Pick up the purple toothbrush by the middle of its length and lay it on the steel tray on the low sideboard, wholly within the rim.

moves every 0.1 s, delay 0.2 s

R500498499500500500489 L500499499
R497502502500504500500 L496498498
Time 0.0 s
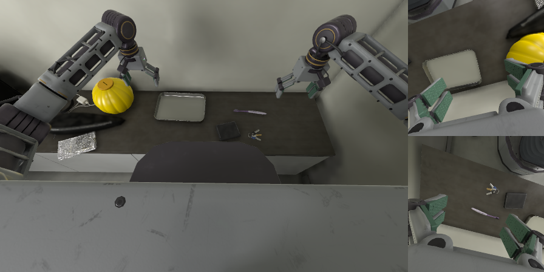C562 R588625364500600499400500501112e638578278 L434632387500600500400500501112e385587300

R493507507500511500480 L489498496
R489514512500518500500 L481499494
R486519516500525500485 L475499493
R483524518500528500500 L476499492
R483526520501529500485 L480499493
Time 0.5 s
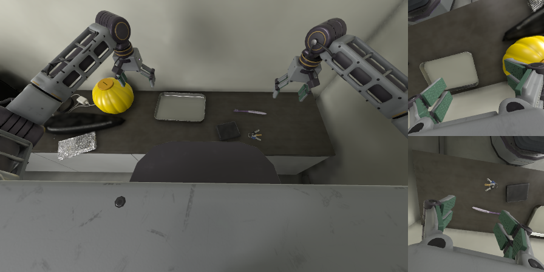C562 R584630368500600499402500521088e635581281 L429632386500600500400500501112e383587297

R483527520501530500500 L487498496
R484527519501530500486 L495498498
R484528518501530500500
R485530517501530500486e473519512
R486530515501529500500
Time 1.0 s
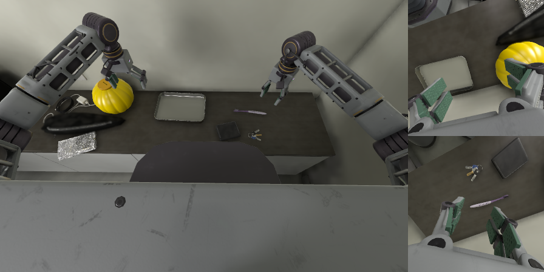C562 R576645379500600499428501569056e624590289 L422632383500600500400500501112e378586293

R487531514501529500486
R489531513501529500500
R490532512501529500496
R492531509501528500500
R494529506501525500500
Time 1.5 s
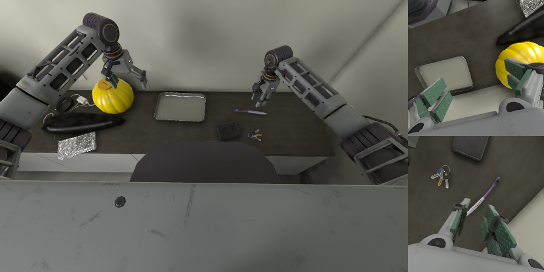C562 R569661386500600499470501595034e610598295 L422632383500600500400500501112e378586293

R497526504501519500500
R498524503501512500500
R499519502
R500514501500501500500
R500508500
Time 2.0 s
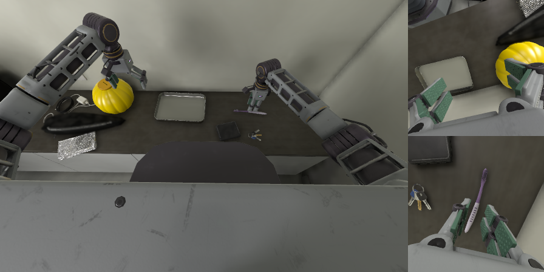C562 R566678390500600500510500599033e601603297 L422632383500600500400500501112e378586293

hold
R500499499
hold
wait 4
R501497498e497503499 L501497498
hold
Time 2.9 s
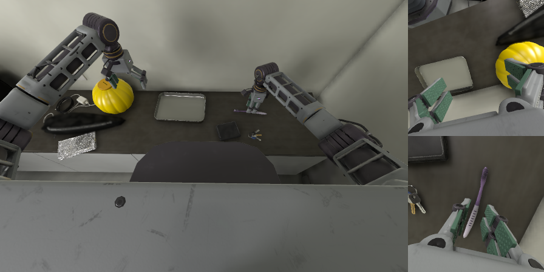C562 R566681390500600500510500599033e599604297 L422632383500600500400500501112e378586293

hold
hold
R500505499501501500500
R500510498501502500500
R500512498
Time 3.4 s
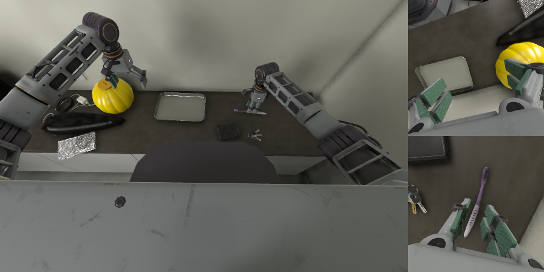C562 R566681390500600500510500599033e599605297 L422632383500600500400500501112e378586293

R500509499
R500506499
R499504499
hold
hold
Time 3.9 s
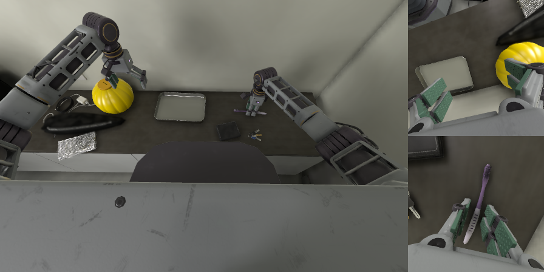C562 R566687390500600500512500599033e597606296 L422632383500600500400500501112e378586293

R501498500500500500474
hold
hold
R500499499
hold
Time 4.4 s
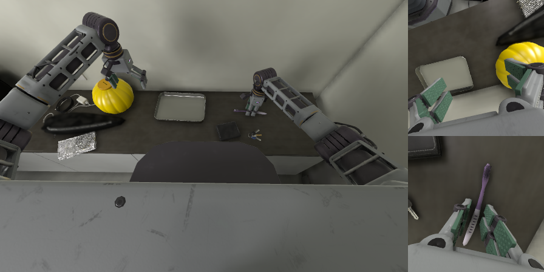C562 R566687390500600500512500599030e597606297 L422632383500600500400500501112e378586293

R500501498
R500503498500500500497
hold
hold
hold
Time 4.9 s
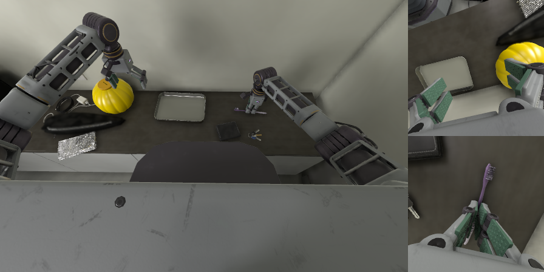C562 R566686390500600501512499599006e597606297 L422632383500600500400500501112e378586293

R500500499
R501498500500500500507
hold
hold
R500500499 L500498499
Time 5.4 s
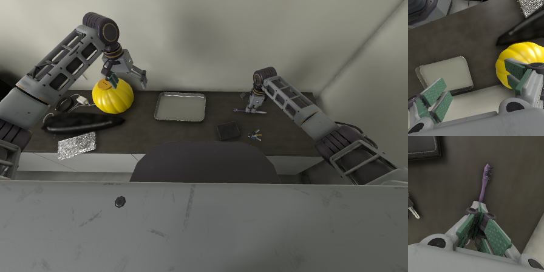C562 R566686390500600500512500599000e597606297 L422632383500600500400500501112e378586293

hold
hold
R500499499500500500529
hold
hold
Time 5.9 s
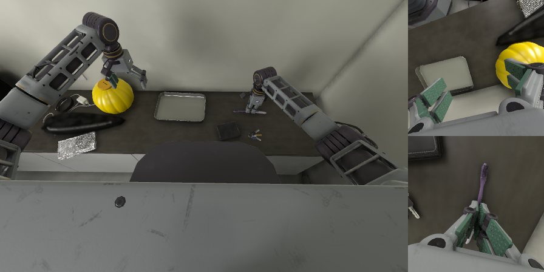C562 R566686390500600500512499599004e597606297 L422632383500600500400500501112e378586293

hold
hold
hold
hold
hold
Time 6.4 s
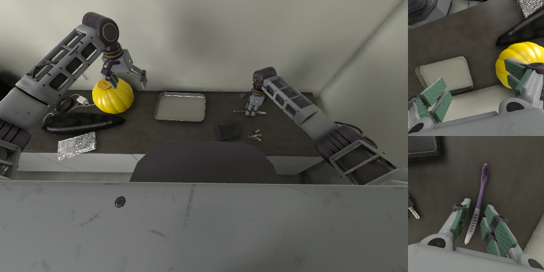C562 R566686390500600500512500599033e597606297 L422632383500600500400500501112e378586293

hold
R500502499
R500505499
R499505500
R499502500
R499503500
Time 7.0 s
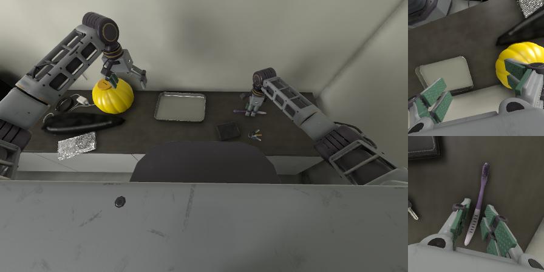C562 R566688390500600500512500599033e597606297 L422632383500600500400500501112e378586293

R499503500501500500473
hold
R500503500
hold
hold
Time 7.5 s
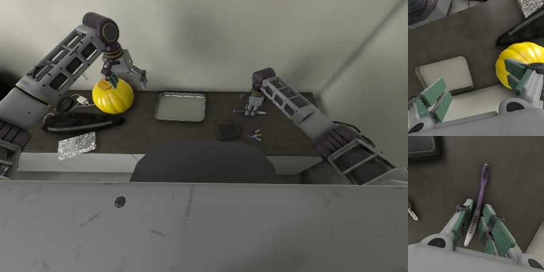C562 R565688390501600500512500599015e596606298 L422632383500600500400500501112e378586293

hold
R497488500
R490474499
R474463498501498500500
R459462497502496500500
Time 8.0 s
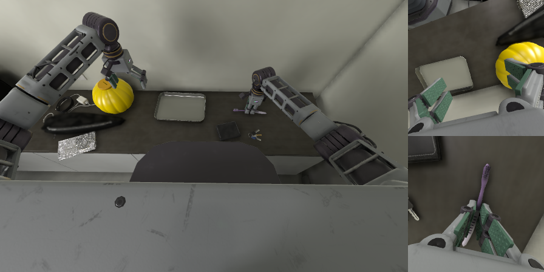C562 R564685390501600501512499599012e597606297 L422632383500600500400500501112e378586293

R447468497503495500500e482500509
R442477497503495500500e474502510
R438485497502495500500e469502512
R438489497502495500500e466501513
R438493497502496501500e463500512
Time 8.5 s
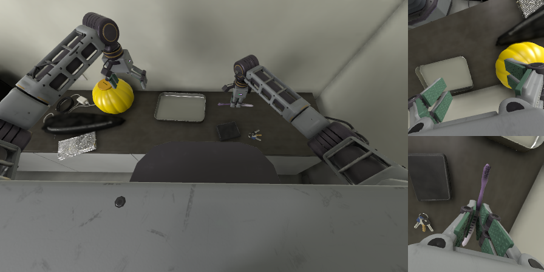C562 R542670389501600505505495600012e593605299 L422632383500600500400500501112e378586293

R438495497503496501500e461498510
R438499496503496501500e458497509
R438502496503496500500e455495508
R441504497503496500500
R444507496503496501500e459487509
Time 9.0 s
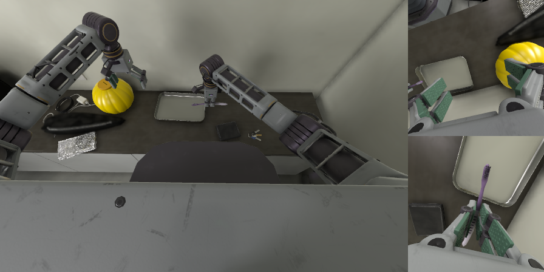C562 R505668388500600509497491600012e573605305 L422632383500600500400500501112e378586293

R452508497503496501500
R461510498503496501500
R470511498503496501500e471491501
R478512498503497501500e478490502
R488510499e484493501
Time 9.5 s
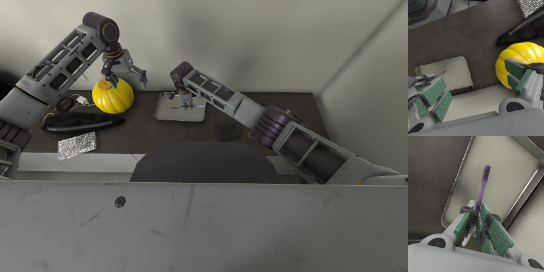C562 R478673386499599514489486598012e551599308 L422632383500600500400500501112e378586293

R495508499
hold
hold
R501498499
hold
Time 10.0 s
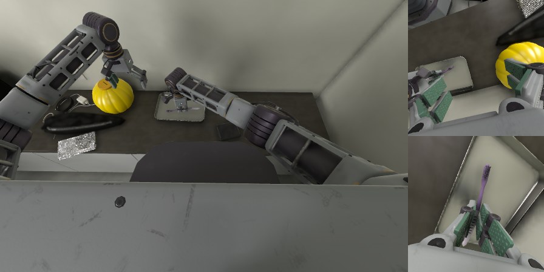C562 R473678386498599516487484598012e544597309 L422632383500600500400500501112e378586293

R501499499
R501504499
R501509498
R501511498
R501510499
R500508499
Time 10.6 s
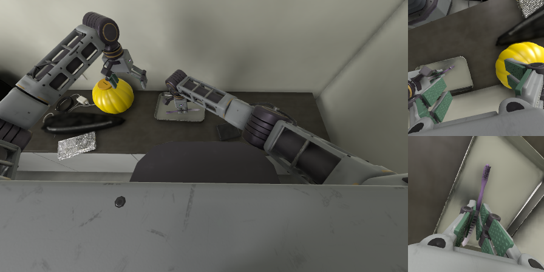C562 R473681386498599516487484598012e543597308 L422632383500600500400500501112e378586293

R500506499
R501504499
R501502499
hold
R501499499
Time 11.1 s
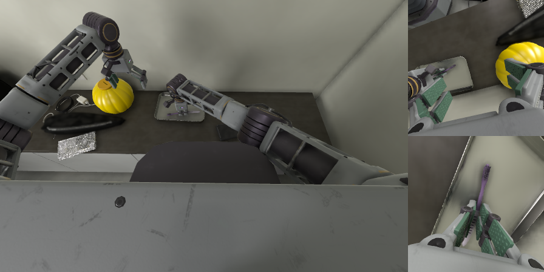C562 R473686386498599516488484598012e540597307 L422632383500600500400500501112e378586293

hold
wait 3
R501498498500500500512
hold
R501498499
hold
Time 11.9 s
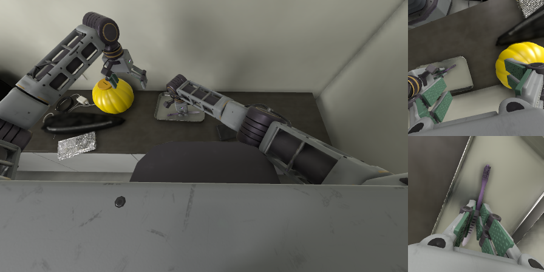C562 R473686386498599516487484598018e539596307 L422632383500600500400500501112e378586293

R502492499500500501507
R502480498
R503467496
R504459494
R506456491500500500537
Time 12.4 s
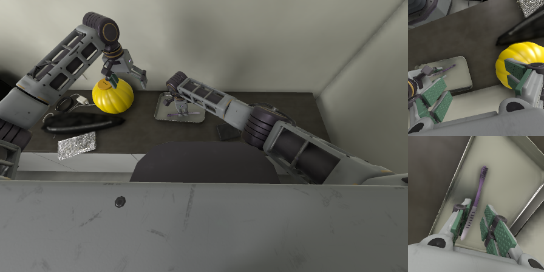C562 R473681386498599516488484598031e543597308 L422632383500600500400500501112e378586293

R509457487
R511458483499500500540
R512464482499500500529
R512472482
R509484487
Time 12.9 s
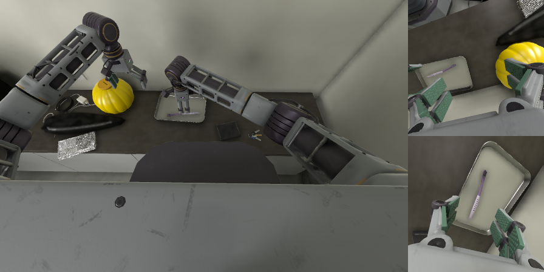C562 R477659380497599516488484598085e559597311 L422632383500600500400500501112e378586293

hold
hold
hold
hold
hold
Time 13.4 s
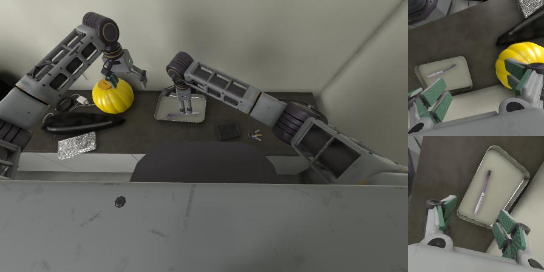C562 R480654376497599515487484598086e566598311 L422632383500600500400500501112e378586293

hold
hold
hold
hold
hold
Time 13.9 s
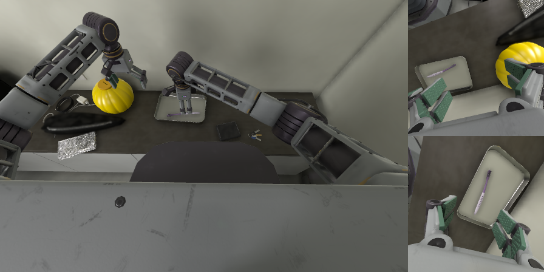C562 R480654376497599515487485598086e565598311 L422632383500600500400500501112e378586293

hold
hold
hold
hold
hold
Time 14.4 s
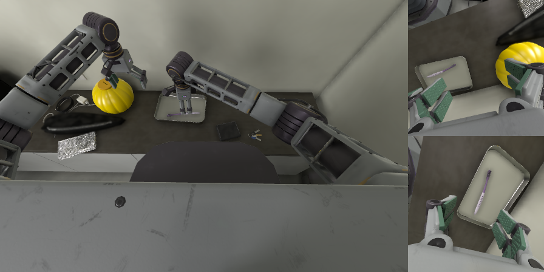C562 R480654376497599515487485598086e565598311 L422632383500600500400500501112e378586293

done
